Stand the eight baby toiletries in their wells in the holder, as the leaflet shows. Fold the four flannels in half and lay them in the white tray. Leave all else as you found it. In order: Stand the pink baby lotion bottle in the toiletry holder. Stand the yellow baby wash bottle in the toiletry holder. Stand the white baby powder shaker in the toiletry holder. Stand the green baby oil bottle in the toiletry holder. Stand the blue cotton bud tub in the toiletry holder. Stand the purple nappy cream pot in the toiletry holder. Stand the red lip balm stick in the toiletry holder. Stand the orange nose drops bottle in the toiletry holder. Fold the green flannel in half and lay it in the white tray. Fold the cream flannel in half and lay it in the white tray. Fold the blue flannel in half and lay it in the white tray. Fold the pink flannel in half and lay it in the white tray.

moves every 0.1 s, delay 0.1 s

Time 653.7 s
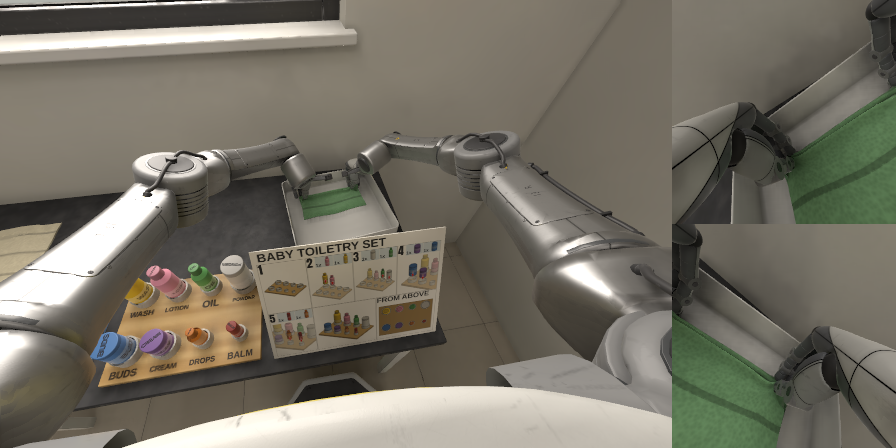C552 R516662423500600500472500596000t518548632i523565636m506562635r489557632e569570338 L471662410500600500528500404001t518453632i527436636m507436636r488443631e432570322 E492552

R501499499t501516492i500484493m500495497r500503500 L498498499t501483492i496515494m499508496r500497501
Rt498497499i501496497m501503499r500509500 Lt499502499i497503498m499500498r500491501
R500499499t497484502i501505499m501508500r500510500 L498498500t497515502i498495499m500494499r500488500
R500499499t497482503i500507500m501508501r500509499 Lt497517503i499494500m500493500
Rt497483503i501508501r500507500 Lt497516502i500493500r500494500
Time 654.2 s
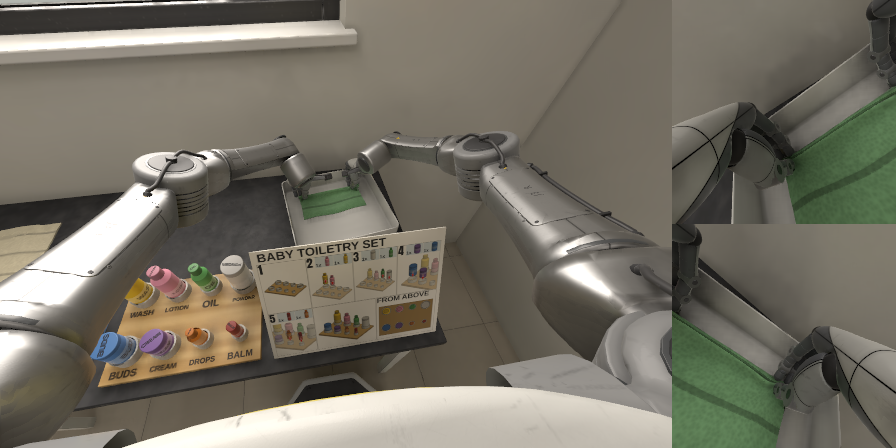C552 R516662424500600500472500596011t517539633i524566635m506567635r489566631e569570338 L470662410500600500528500404012t517461633i525434635m506432635r488433631e432570322 E492552

R499498498t499494501i500503501 L499498499t499506500i500497500m500498500
R499497499t500499500 Lt500501500
Rr500502500 L499498499r501499500
R499496498m500501500 L499496499m500499500
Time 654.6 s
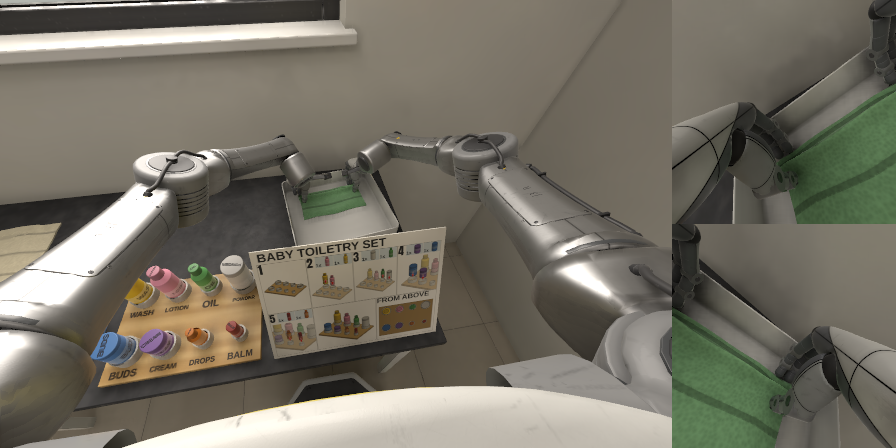C552 R516662424500600500472500596026t515529634i525571636m507571636r489571631e569571338 L470662411500600500528500404026t515471634i525429635m506429635r488429632e432570322 E492552

R499494498i500501500 L499494498t500501500i500499501r500498500
R499491498t500499500m500501500r500501500 L500492498i500499500m500499500
R499489497 L500490498i500498500m500498500
R500486497i500502500m500502500r500502500 L499486498t500501500r500499500
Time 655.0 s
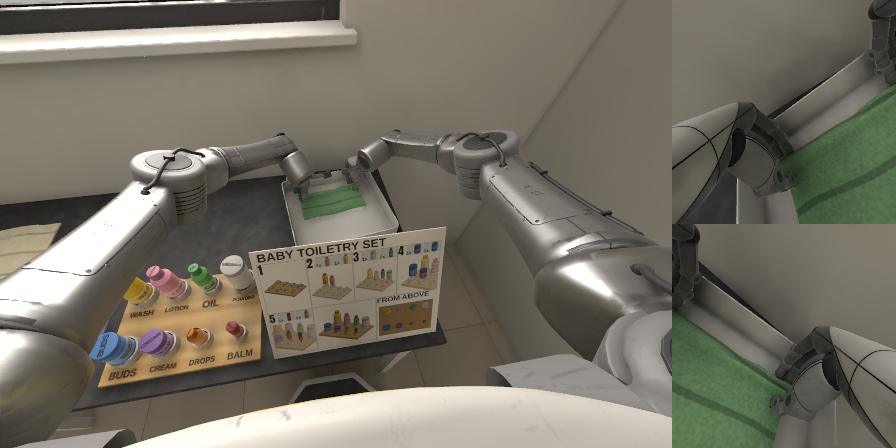C552 R516660424500600500472500596027t515529634i525572636m507572636r489573631e570568338 L470660411500600500528500404027t515472634i525428635m506428635r489427632e431568323 E492552

R500483497t500499500 L499483498
R499482497 L500482498
R500481496 L500482496
R501476492 L501477492
